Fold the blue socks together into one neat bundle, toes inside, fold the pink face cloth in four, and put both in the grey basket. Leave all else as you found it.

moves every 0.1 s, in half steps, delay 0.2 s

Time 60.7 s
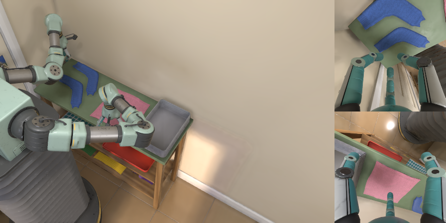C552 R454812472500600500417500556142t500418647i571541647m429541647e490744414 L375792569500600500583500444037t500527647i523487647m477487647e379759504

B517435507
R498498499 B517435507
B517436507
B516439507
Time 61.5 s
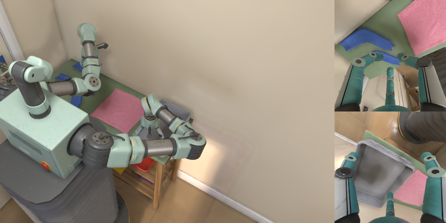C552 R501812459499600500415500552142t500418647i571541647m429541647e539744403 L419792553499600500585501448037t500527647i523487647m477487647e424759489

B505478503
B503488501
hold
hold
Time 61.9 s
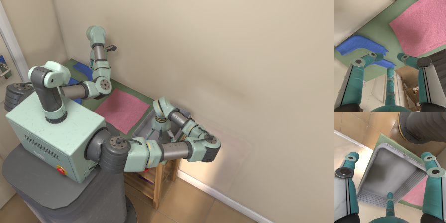C552 R512812456499600500414500552142t500418647i571541647m429541647e552744401 L429792550499600500586501448037t500527647i523487647m477487647e436759485

hold
hold
hold
hold
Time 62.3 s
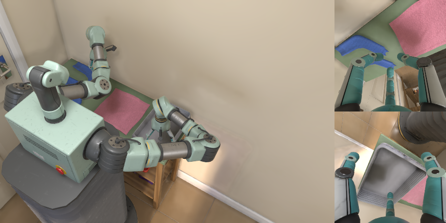C552 R511812457500600500414500552142t500418647i571541647m429541647e553744400 L428792550500600500586500448037t500527647i523487647m477487647e437759485

hold
hold
hold
hold
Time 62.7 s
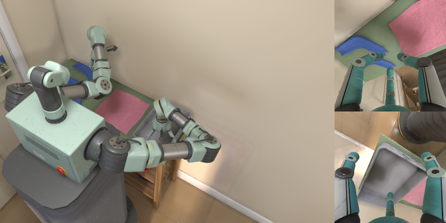C552 R512812456499600500414500552142t500418647i571541647m429541647e553744400 L429792550499600500586501448037t500527647i523487647m477487647e438759485

L494496503503502499500
L488492514507508500500
L479488529513516501500
L470482545520526502500e456524528
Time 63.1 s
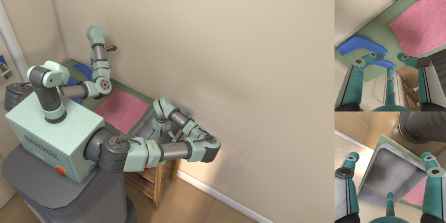C552 R512812456500600500414500552142t500418647i571541647m429541647e553744400 L429792550499600500585501448037t500527647i523487647m477487647e438759485

L460476558525536505500e441532535
L454470568532548509500e424540540
L452466572534562513500e410544540
L457468567535574520500e398548541
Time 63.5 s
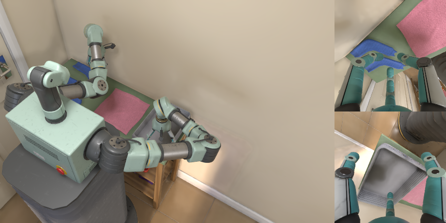C552 R512812456500600500414500552142t500418647i571541647m429541647e553744400 L424790558499599511577508437037t500527647i523487647m477487647e433762488

L463474560533584526500e386550538
L471484546528592532500e379550534
L479498529522596538500e372546530
L486516513513600542500e370540525
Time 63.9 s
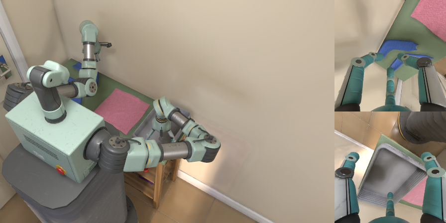C552 R512812456500600500414500552142t500418647i571541647m429541647e553744400 L418785569496595530545529416037t500527647i523487647m477487647e418769494

L491534495505598544500e372534519
L492550482497594545500e376526514
L490560469490588541500e387520509
L487562463486578536500e400514505
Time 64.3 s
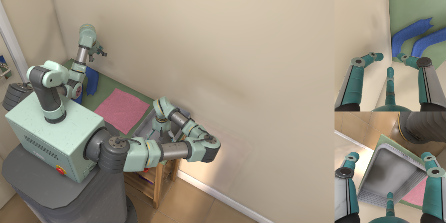C552 R512812456500600500414500552142t500418647i571541647m429541647e553744400 L416787572494591540488539409037t500527647i523487647m477487647e399776497

L486558460485564530500e417508503
L486548464486550524500e436504503
L488536472488534516500e457500503
L492518482
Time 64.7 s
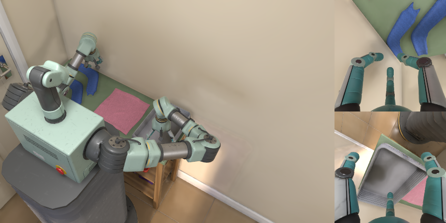C552 R512812456500600500414500552142t500418647i571541647m429541647e553744400 L414798567491592537445527421037t500527647i523487647m477487647e383779498

hold
hold
L499496497500500500500
hold
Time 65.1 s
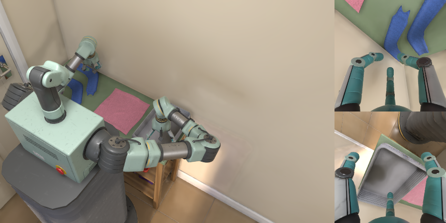C552 R512812456500600500414500552142t500418647i571541647m429541647e553744400 L413801564490593535435520427037t500527647i523487647m477487647e377780498

hold
hold
hold
L500496496
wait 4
L501494498500502500500
L505490499502506501500
L516482500502514501500e498484515
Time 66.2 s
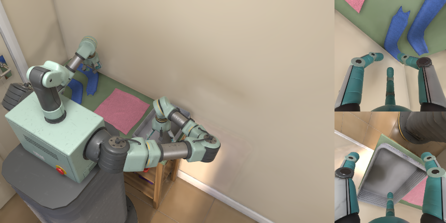C552 R512812456500600500414500552142t500418647i571541647m429541647e553744400 L413801564490593535435520427037t500527647i523487647m477487647e377780498

L529474503502524501500e494474522
L539464504502536504500e491462532
L548458505501546505500e490452538
L553454500502554508500e486442545
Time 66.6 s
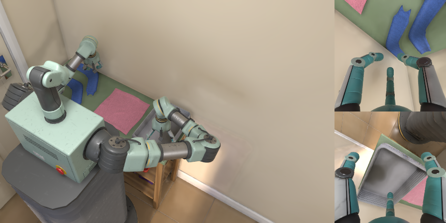C552 R512812456500600500414500552142t500418647i571541647m429541647e553744400 L415800564492593536431520431037t500527647i523487647m477487647e377779499

L555452497501560510500e482434547
L551452492499566513500e478426550
L545456486495570516500e474418550
L532464481494572519500e470412548
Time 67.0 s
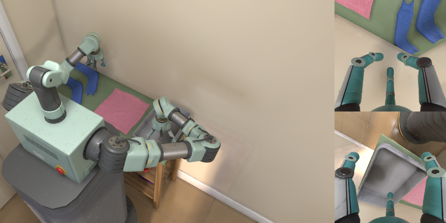C552 R512812456500600500414500552142t500418647i571541647m429541647e553744400 L424793565498592538414518452037t500527647i523487647m477487647e374771505

L517472478491572520500e463408544
L501480475486570520500e460408537
L484488472484566521500e456406532
L466496471479560520500e453408526
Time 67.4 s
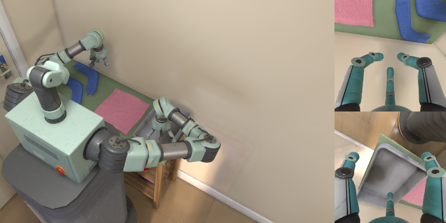C552 R512812456500600500414500552142t500418647i571541647m429541647e553744400 L430788563503593536401507488037t500527647i523487647m477487647e369757513

L452500470477554519500e450410519
L442504473477546517500e451418513
L434506474476540514500e452426507
L432506475475534511500e453436501
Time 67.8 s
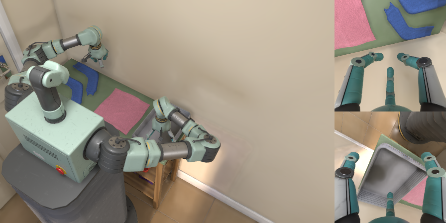C552 R512812456500600500414500552142t500418647i571541647m429541647e553744400 L427787559502597525403497522037t500527647i523487647m477487647e361742517

L432506475475528507500e457442498
L435504477477522503500e456446496
L441504478481516501500e462456494
L451504481484512500500e469466494
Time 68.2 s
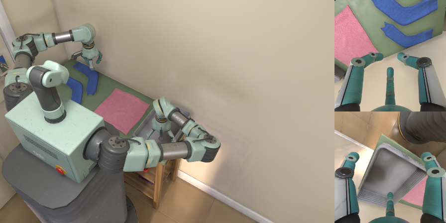C552 R512812456500600500414500552142t500418647i571541647m429541647e553744400 L416788555500599512410494542037t500527647i523487647m477487647e352731518

L462500483487508499500e480476495
L473500487491506499500e486480496
Le496488500
hold
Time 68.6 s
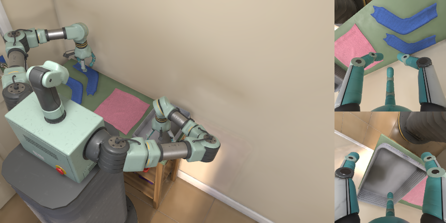C552 R512812456500600500414500552142t500418647i571541647m429541647e553744400 L408789552500600503413499550037t500527647i523487647m477487647e346725517

L498496496
hold
L499496497
hold
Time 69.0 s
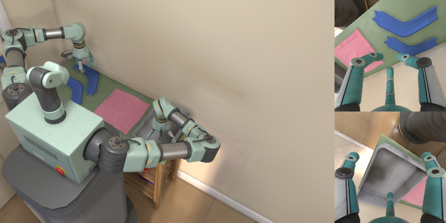C552 R512812456500600500414500552142t500418647i571541647m429541647e553745400 L406790551500600500414500551037t500527647i523487647m477487647e344723516

Re499498502 Le508506502
L499500497
L499504497
Re501506503 L499512497e508516502
R499496497e502510504 L499520497e508524502
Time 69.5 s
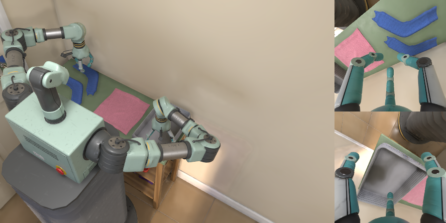C552 R512812456500600500414500552142t500418647i571541647m429541647e553744400 L406790551500600500414500551037t500527647i523487647m477487647e344723516

Re504514505 L501526498498500499500e508532502
Re504516505 L501532498e508538502
Re506518506 L501536498e508542502
Re506520506 L499542497e506548501
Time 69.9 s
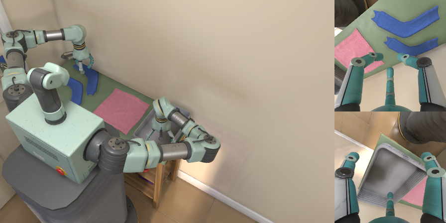C552 R512812456500600500414500552142t500418647i571541647m429541647e554745400 L406793551500600500414500551037t500527647i523487647m477487647e344726516

Re506522506 L499546497e506554501
Re506522506 L499550497e506556501
Re505522507 L499552497e506558501
Re505524507 L499556497e508560502
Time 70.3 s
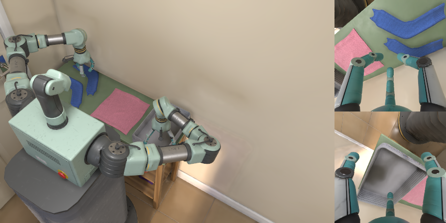C552 R512812456500600500414500552142t500418647i571541647m429541647e555748401 L406800551500600500414501551037t500527647i523487647m477487647e344733516

Re505524507 L499556497e508560502
Re503524506 L499556497e507562504
Re503522506 L501554498e508558502
Re503522506 L499554497e508556502
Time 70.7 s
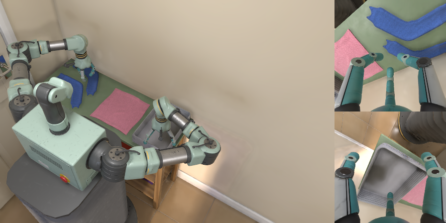C552 R512812456500600500414500552142t500418647i571541647m429541647e556752401 L406809551500600500414501551037t500527647i523487647m477487647e344742516

R501498498e503522506 L499550497e506556501
Re501524505 L499548497e505556503
Re500524507 L499542497e505552503
R499498497e500520507 L501536498e506544501
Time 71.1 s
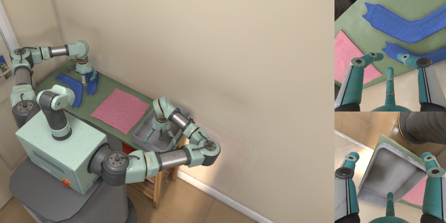C552 R512812456500600500414500552142t500418647i571541647m429541647e556755402 L406818551500600500414500551037t500527647i523487647m477487647e344751516

Re499516506 L499530497e505536503
L500522496e508530502
Re500508504 L500516496e506522501
L499510497
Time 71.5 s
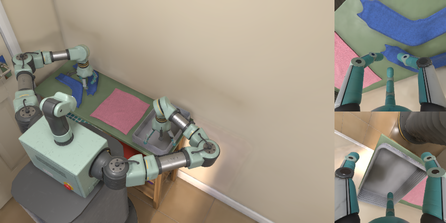C552 R512812456500600500414500552142t500418647i571541647m429541647e556759402 L406825551500600500414501551037t500527647i523487647m477487647e344758516

hold
hold
hold
hold
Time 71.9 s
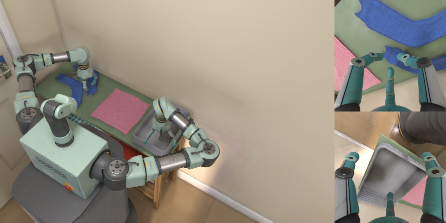C552 R512812456500600500414500552142t500418647i571541647m429541647e556759402 L406827551500600500414501551037t500527647i523487647m477487647e344761516

L504518498t500497499i497502499m503502499
L508538498502498501500t500491497i490506496m510506496
L510552499t500496499i496502499m504502499
L512554500t500491497i490506496m510506496
L507546500t500503501i504498502m496498502
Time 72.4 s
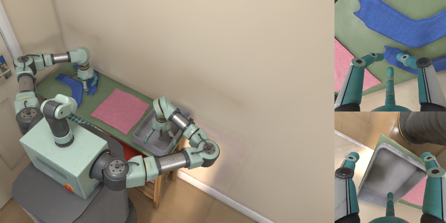C552 R512812456500600500414500552142t500418647i571541647m429541647e556759402 L406829551500600500414500551030t500524646i520488646m480489646e345762516

L505538499
L501530498
L501524498
L499516497t500501501
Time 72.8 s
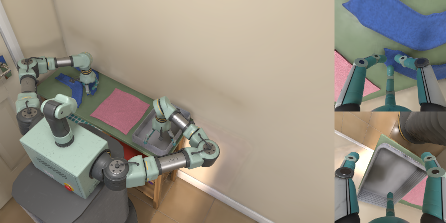C552 R512812456500600500414500552142t500418647i571541647m429541647e556759402 L408838551500600500414500550025t500522645i518490645m482490645e347766517

hold
Lm499499501
L499504497
R500500500 Lm499499501
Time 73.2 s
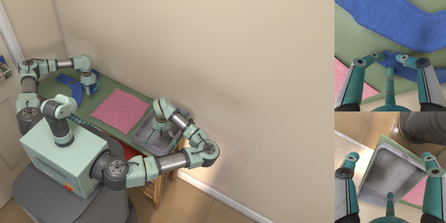C552 R512812456500600500414500552142t500418647i571541647m429541647e556759402 L408840551500600501414500550030t500523646i520488646m480489646e347768517

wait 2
Lt500496500i496502500m503502500
L498504499
L499504502t500496500m503502500
Lt500496500i496502500m503502500
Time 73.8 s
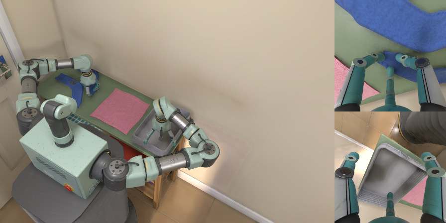C552 R512812456500600500414500552142t500418647i571541647m429541647e556760402 L408840551500600501414500550027t500522646i519489646m481489646e347768517

Lt500497501m503502501
L498504499t500497501i496502500
L498504499t500497501i496502500m503502501
L497504501t500496500i496502500m504502500
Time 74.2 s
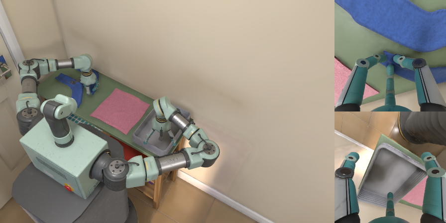C552 R512812456500600500414500552142t500418647i571541647m429541647e556760402 L408840552500600501413500550017t500517646i515491646m485492646e348768517

Lt500496500i496502500m504502500
Lt500496500i496503500m504502500
L498504499t500496501i496503500m503502501
L498504499t500496500i495503499m504502500
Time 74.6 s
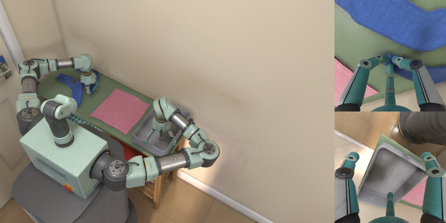C552 R512812456500600500414500552142t500418647i571541647m429541647e556760402 L408840552500600501414500550008t500512646i511493647m489493646e348768517

L497504501t500495500i494503499m504503500
L497506501t500499499m505504499
Li494504499m501501499
R498498499 Lt500495498i494504497m505504497
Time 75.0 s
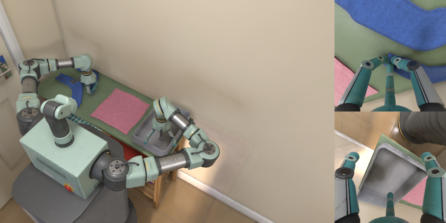C552 R512812456500600500414500552142t500418647i571541647m429541647e556760402 L408840553500600501414500550003t500509647i509494648m492494647e348768517

Lt500490496i489506493m509507494
Lt500486494i484509490m515509491
Lt500487493i484510489
hold
hold
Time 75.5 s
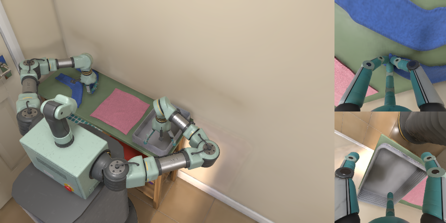C552 R512812456500600500414500552142t500418647i571541647m429541647e556760402 L408840553500600501414500550002t500508647i508494648m493494647e348768517

hold
R495496501502498501500 L495488504
R488494505502494501500 L490470513
R478492510503490502500 L485446526
R471490514505486503500 L481426537
R466490515509482505500 L474408550
R465488517510480506500 L468394560
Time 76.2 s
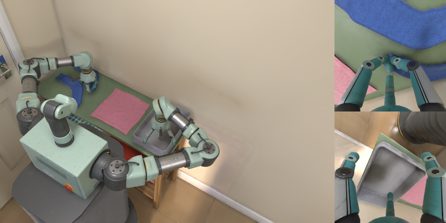C552 R511812457499600500413499550142t500418647i571541647m429541647e556760403 L407838555500600500414500550002t500508647i508494648m493494647e348766517

R461488519510476506500 L464386567
R458488522510476506500 L463380569
R454488524510474506500 L461380568502498501500
R451486525510474506500 L459378564503496502500
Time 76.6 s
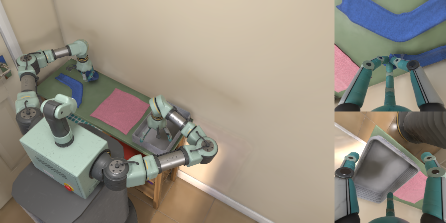C552 R505810460496600505409495540142t500418647i571541647m429541647e555760406 L402822564500600500413500550002t500508647i508494648m493494647e348760518

R450484527513472505500 L455376555509490501500
R448484526515472506500 L449374545516482500500
R448484526516470505500 L444372537521476500500
R447484527516470505500 L439374534525474501500
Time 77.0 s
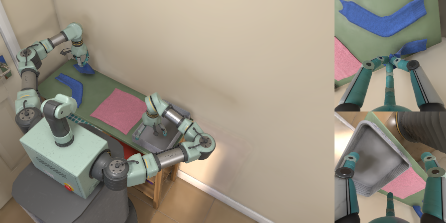C552 R498808465492599510404490526142t500418647i571541647m429541647e553761412 L396804575500600501413499549002t500508647i508494648m493494647e352751519

R448484526516468505500 L438378531525472501500
R450484527516468505500 L437386526525472501500
R455486522514472504500 L436408519521476500500
R459488523512476503500 L434430511518480501500
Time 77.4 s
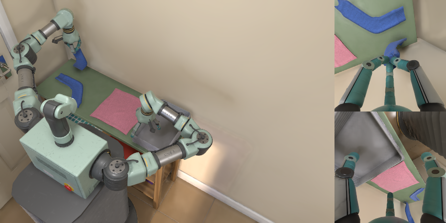C552 R489806470488598516401486509142t500418647i571541647m429541647e550761417 L387784581499599513407494536002t500508647i508494648m493494647e348742517

R464488519510482503500 L432458502513484501500
R468490516510484503500 L429476496512486500500
R472490512508488502500 L429490491512488500500
R478492510508488502500 L433496489509490501500
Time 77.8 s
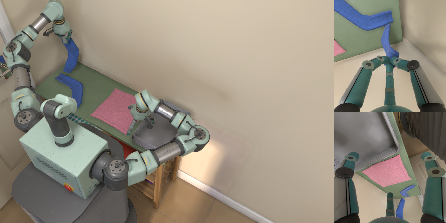C552 R482804474483596521401484494142t500418647i571541647m429541647e548762421 L376772584497597523403491524002t500508647i508495648m493494647e342738514

R484494507 L453498489506492501500
L474498492
hold
hold
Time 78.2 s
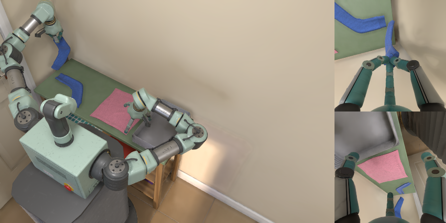C552 R478803476481595523402484487142t500418647i571541647m429541647e546762424 L365771584495596528402490517002t500508647i508495648m493494647e334739510

hold
hold
hold
R500496496
